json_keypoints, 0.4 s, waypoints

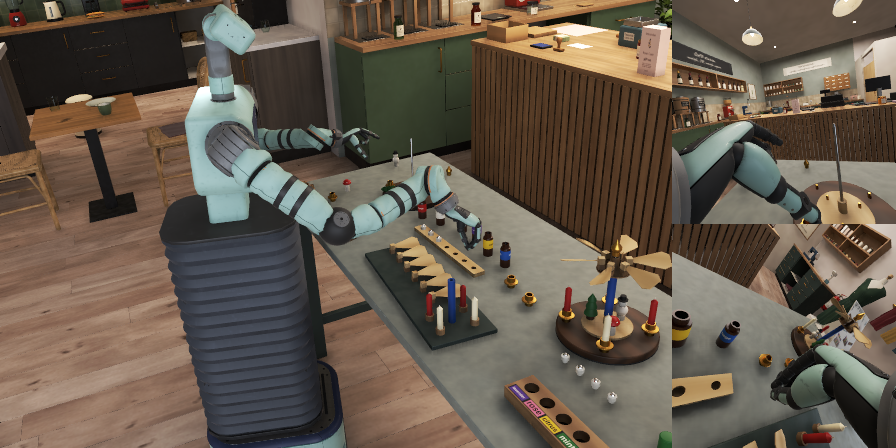R 606 -263 119, 0 0 -100, 83 -56 0, 0, tips 12 36 104, 18 44 105, 3 41 105. L 443 347 197, 74 -20 -65, -56 -72 -41, 59, tips 13 10 104, 13 -87 104, 5 -37 63. Base. Camera 203 -1643 928, 4 89 -45, 99 -9 -10
{"right": {"points": [605.8, -263.5, 238.7, 597.6, -257.8, 118.7, 614.2, -268.9, 118.7], "thumb": [12.5, 36.2, 104.1], "index": [17.9, 44.3, 105.0], "middle": [3.2, 41.3, 105.2]}, "left": {"points": [354.7, 371.1, 274.2, 421.3, 318.7, 180.6, 465.0, 375.4, 212.9], "thumb": [12.8, 9.6, 103.5], "index": [13.3, -86.7, 104.4], "middle": [5.2, -36.6, 63.1]}, "base": [0.0, 0.0, 0.000]}

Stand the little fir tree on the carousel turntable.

{"right": {"points": [606.1, -263.7, 238.4, 597.8, -258.0, 118.5, 614.4, -269.1, 118.4], "thumb": [12.7, 39.9, 102.8], "index": [17.6, 41.9, 104.1], "middle": [3.4, 40.0, 104.5]}, "left": {"points": [373.3, 358.9, 207.6, 446.8, 315.1, 119.8, 475.5, 350.5, 140.4], "thumb": [13.0, -10.8, 104.5], "index": [13.1, -65.3, 105.2], "middle": [5.3, -36.8, 62.6]}}
